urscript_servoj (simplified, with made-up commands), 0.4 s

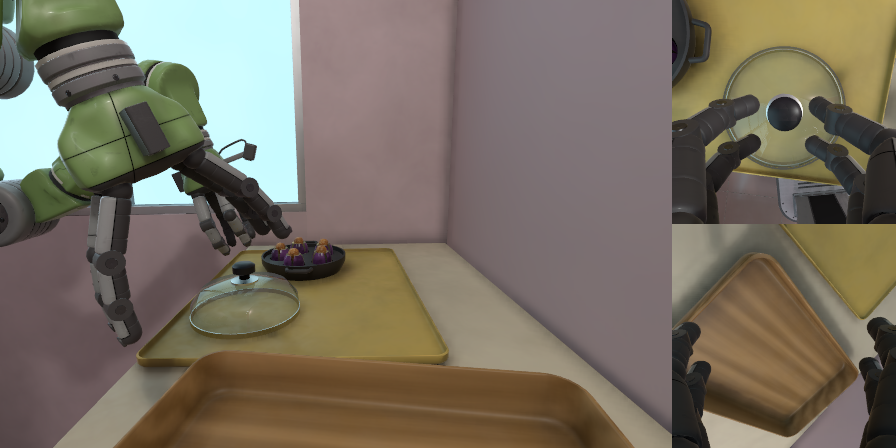R joints -9 -45 90 92 118 156 95, 425 -123 177, 35 13 -93, 80 47 37, 126, tips 18 -74 147, 18 74 147, -18 74 147, -18 -74 147. L joints -7 -44 83 93 122 145 -148, 434 156 136, 35 -4 -94, -11 -99 0, 38, tips 18 27 146, 18 -27 146, -18 -28 147, -18 27 146. Torso joints 636. Base. Camera 476 -438 272, 21 96 -20, 98 -21 -2
right: servoj([-0.1605, -0.7788, 1.5685, 1.6101, 2.0508, 2.7246, 1.6570])
right: rq_move(0)
right: set_thumb([0.018, -0.074, 0.147])
right: set_index([0.018, 0.074, 0.147])
right: set_middle([-0.018, 0.074, 0.147])
right: set_ring([-0.018, -0.074, 0.147])
left: servoj([-0.1183, -0.7702, 1.4543, 1.6216, 2.1265, 2.5344, -2.5767])
left: rq_move(178)
left: set_thumb([0.018, 0.027, 0.146])
left: set_index([0.018, -0.027, 0.146])
left: set_middle([-0.018, -0.028, 0.147])
left: set_ring([-0.018, 0.027, 0.146])
set_torso([0.636])
set_base([0.000, 0.000, 0.0000])

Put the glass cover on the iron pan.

left: servoj([-0.1181, -0.7481, 1.4135, 1.6262, 2.1472, 2.5109, -2.5565])
left: set_index([0.018, -0.028, 0.146])
left: set_middle([-0.018, -0.028, 0.146])
left: set_ring([-0.018, 0.026, 0.146])
set_base([0.000, 0.000, -0.0001])
